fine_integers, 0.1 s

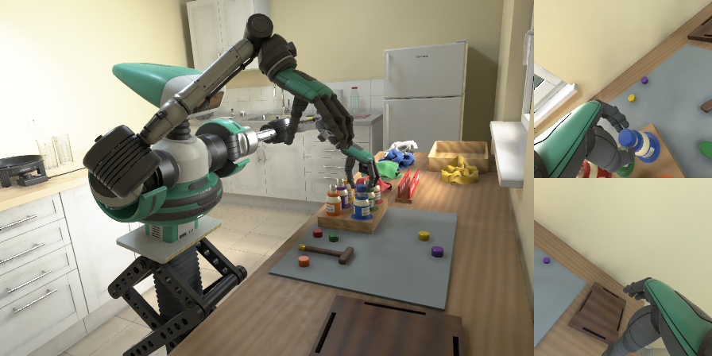R 534 -141 380, -1 0 -100, 100 0 -1, 96, tips 15 -12 123, 21 106 124, 4 106 125, -13 107 122, -28 104 102. L 500 299 152, 0 -1 -100, -100 0 0, 33, tips 15 -23 124, 23 -71 126, 7 -71 126, -10 -41 59, -22 -40 54. Base. Camera 789 -793 509, -48 84 -27, 88 47 -8
53390,-14141,38023,-22164,-22166,52,9600,1495,-1203,12307,2111,10564,12424,395,10632,12533,-1254,10667,12163,-2814,10435,10223,49979,29922,15185,22235,-22139,142,3256,1473,-2337,12426,2343,-7128,12578,669,-7057,12551,-993,-4143,5912,-2195,-4018,5362,0,0,0

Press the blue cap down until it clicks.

53401,-14140,38017,-22163,-22166,52,9600,1492,-1200,12307,2112,10562,12425,393,10631,12533,-1256,10666,12164,-2815,10434,10224,49993,29926,15267,22237,-22139,143,3268,1485,-2314,12429,2368,-7068,12575,664,-7023,12548,-992,-4027,6354,-2147,-3964,5710,12,-3,-1
